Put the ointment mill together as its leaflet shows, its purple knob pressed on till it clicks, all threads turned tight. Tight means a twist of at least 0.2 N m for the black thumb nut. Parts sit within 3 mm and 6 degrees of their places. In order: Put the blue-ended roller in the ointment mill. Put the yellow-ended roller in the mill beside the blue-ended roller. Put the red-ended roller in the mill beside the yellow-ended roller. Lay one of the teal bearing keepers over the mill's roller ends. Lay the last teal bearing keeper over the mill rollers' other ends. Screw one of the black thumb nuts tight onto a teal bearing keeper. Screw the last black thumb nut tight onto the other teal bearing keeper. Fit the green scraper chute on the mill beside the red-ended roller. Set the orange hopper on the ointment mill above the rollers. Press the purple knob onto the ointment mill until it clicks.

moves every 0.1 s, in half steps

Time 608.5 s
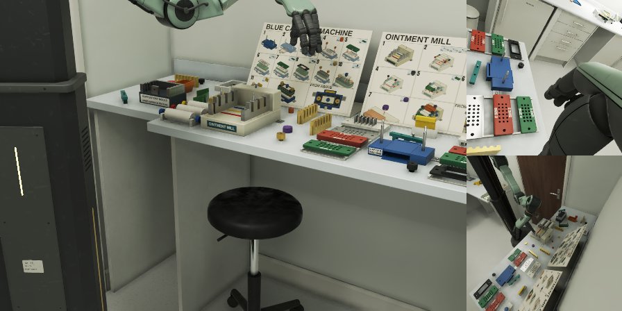C520 R552566655510599504535500406115t519487648i527625649m505626650r484626645e463539638

hold
R490504503500490500500t500503501i500496501m500496500r500496500
R475510510499474497500t500507501i500493501m500493500r500493500
R457518516498464493500t500510501i500491500m500490500r500490500
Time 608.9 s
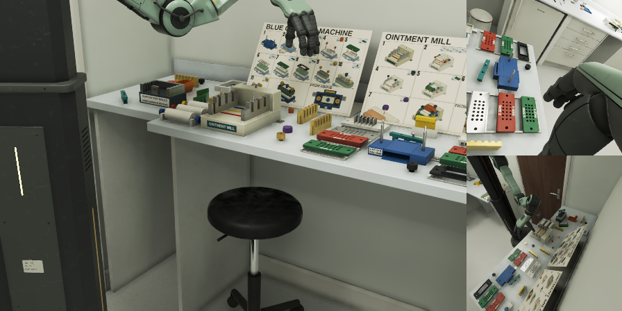C520 R549568656510599504546499411108t520493649i527619650m505620650r484620645e460544637

R445522520499458491500t500511500i500491500m500490500r500490500
R439526519500456489500t500510500i500491500m500489500r500490500
R432530521501454487500t500510500i500490500m500489500r500490500
R427534523499452485500t500510500i500489500m500489500r500489500
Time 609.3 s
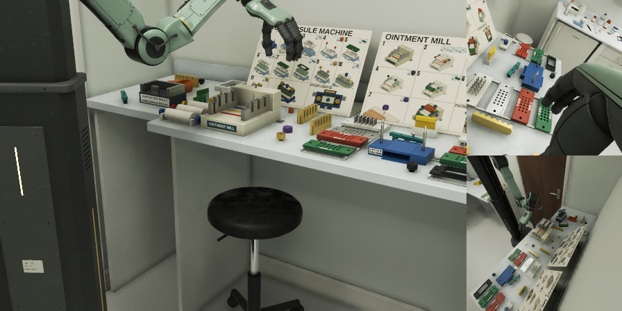C520 R535574661517598509573493432081t520506649i527606650m505606650r484607645e443562631

R419536527499448485500t500511500i500489500m500490500r500489500
R406542532496444488500t500510500i500490500m500490500r500489500
R396546537495444492500t500510500i500490500m500489500r500490500
R393548538496452494500t500509500i500494500m500489500r500490500
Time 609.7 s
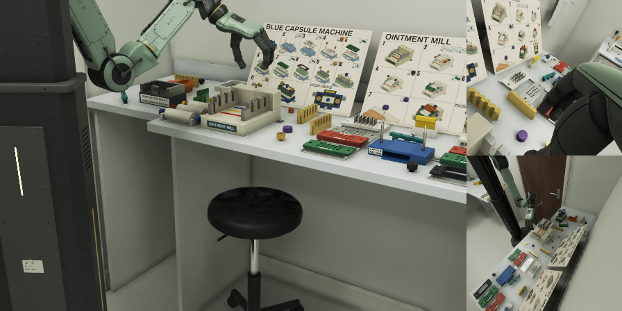C520 R514583669521597514593484468055t520519649i527593650m505592650r484593645e421577619

R398546536498460495500t500508500i500495500m500495500r500495500
R415540531500472496500t500502500i500495500m500497500r500496500
R438530523501486498500t500498500i500499500
R467516513500494500500t501509498i500494499m500496499r500499500
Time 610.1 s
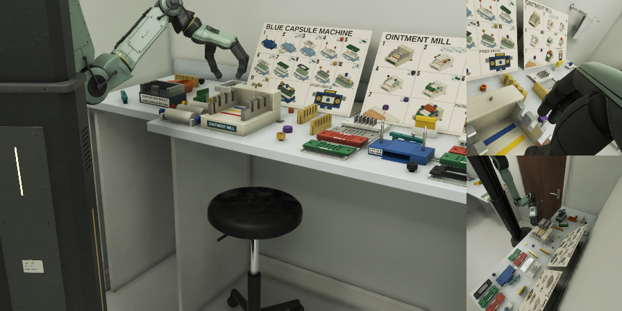C520 R498590674522596516597480485047t520522649i527588650m505588650r484588645e405583609

R492506503t500502500i500499500m500499500
Rt500505500i500496500m500499500
Rt499497500i500502500m500501500
Rt500498500i500502500m500501500
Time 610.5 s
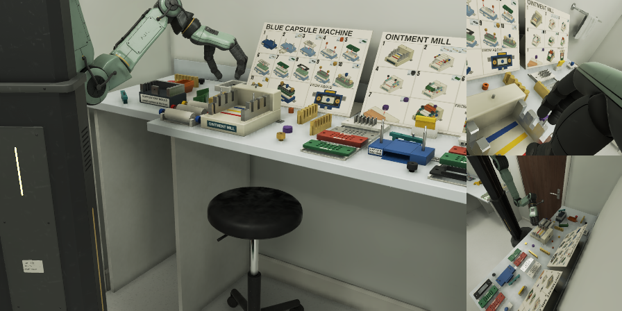C520 R497590675522596516597481485041t520526648i527586650m505586650r484588645e405583609

Rt500493501i501509502m500504501r500498499
Rt500483502i501517502m500514502r500482491
Rt500471501i503528501m502527502r501468472
Rt500469498i503526498m503532499r502467450
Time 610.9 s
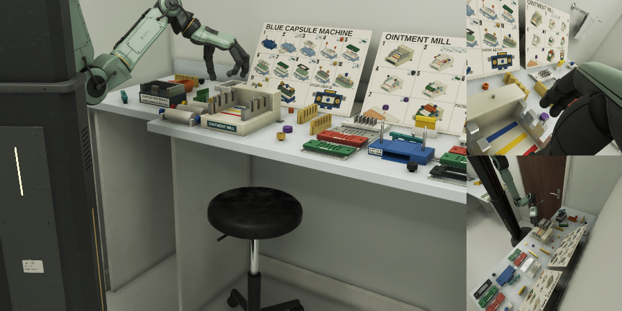C520 R497590675522596516597481485089t519502651i529612652m506608652r484560624e405583609

Rt500479497i502518497m502524498r503481449
Ri501510497m501512498r501494467
Ri500505499
Rr500500496
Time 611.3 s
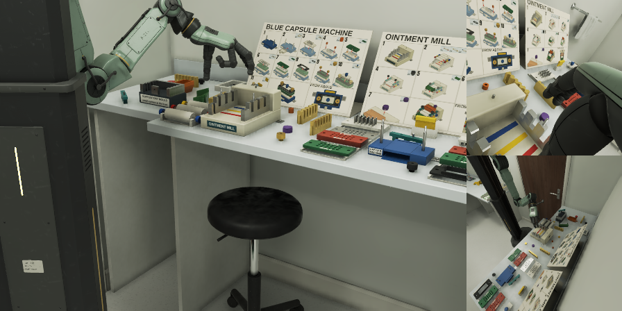C520 R497590675522596516597481485115t519487648i531626649m508625650r486548581e405583609

hold
R500502500
Re496490494
Re493480491
Re491472490
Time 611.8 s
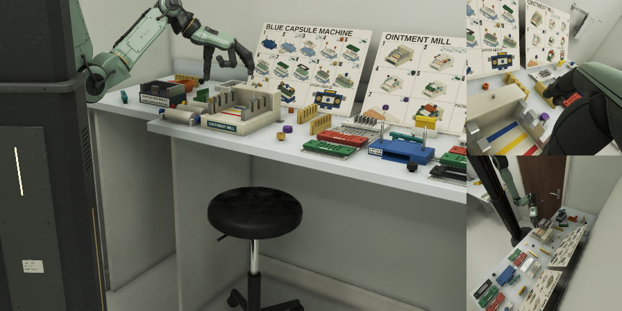C520 R497591675522596516597481485115t519487648i531626649m508626650r486548580e404581608

Re490470487
Re490466487
Re490464487
Re490464487
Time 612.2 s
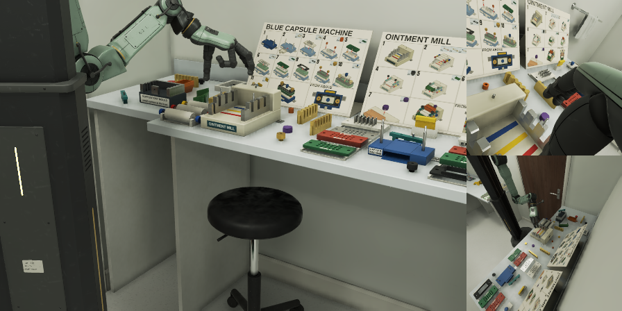C520 R497591675521596516597481485115t519487648i531626649m508626650r486548580e402574606

Re491464490
Re493466491
Re492470493
Re496476494
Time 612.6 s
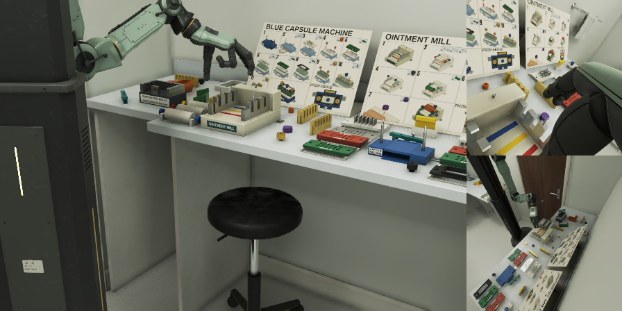C520 R497591675522596516597481485115t519487648i531626649m508626650r486548580e400566604

R499498502
Re498492499
R500498500
hold
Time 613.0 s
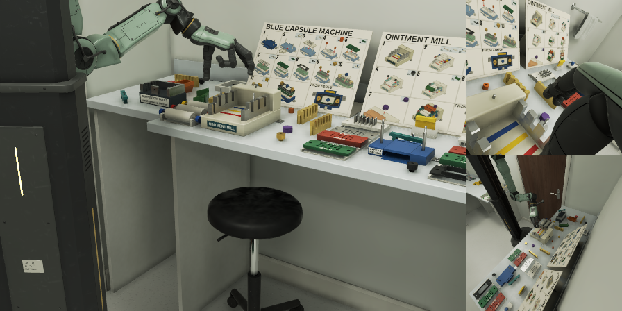C520 R497590675522596516597481485115t519487648i531626649m508626650r486548580e400564603

hold
hold
R473502509497490501500t500507501i500494501m500497500
R446506518493478502500t500510501i500491501m500493500
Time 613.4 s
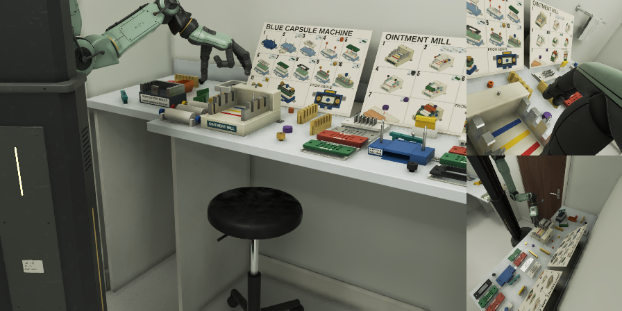C520 R493591676520597516598481491112t520492648i530621650m508624650r486548580e399564602

R427508521487462501500t500512500i500489500m500490500
R420508525484446502500t500511500i500490500m500490500
R422514525484438502500t500511500i500490500m500490500
R426518525485436505500t500510500i500490500m500490500
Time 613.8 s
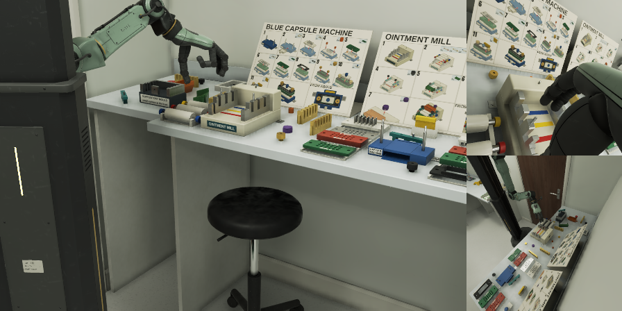C520 R478593681515598511595483526087t520504649i530609650m508612650r486548580e393565595

R430526525484434507500t500511500i500490500m500489500
R433534523486434509500t500511500i500490500m500489500
R440548522487440512500t500511500i500490500m500489500
R450560519487448512500t500510500i500489500m500489500
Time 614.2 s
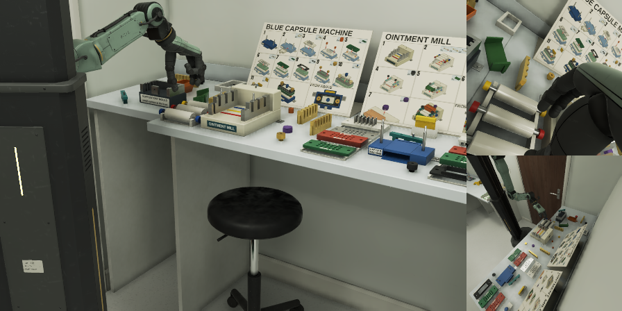C520 R463601686505600504572493569060t520518649i530596650m508598650r486548580e391565593

R468560511492462510500t500507500i500495500m500489500
R485550505496478505500t500501500i500495500m500495500
R497530501t500502500m500497500
R500510500501498503500t501509499i500493499m500496499r500500498
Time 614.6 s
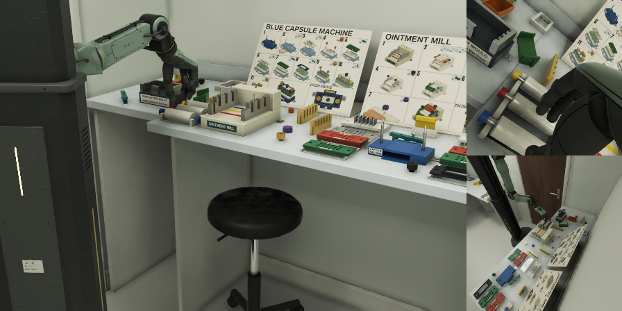C520 R458612687501600500558500582045t520524649i530587650m508588650r486548580e391565593

R500500500t500499500i500499500m500499500r500500499
Rt500502500i500499500m500498500
R500502500t499497500i500502500m500501500r500500501
R500516500m500501500
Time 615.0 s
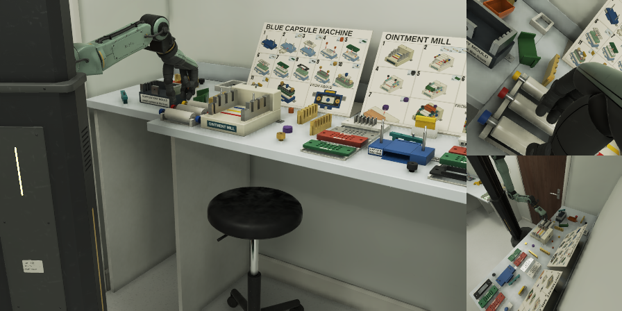C520 R458612687500600501558500582041t520527648i530586650m508586650r486548579e391565593

R500532500
R501542498
R501546498
R498542499
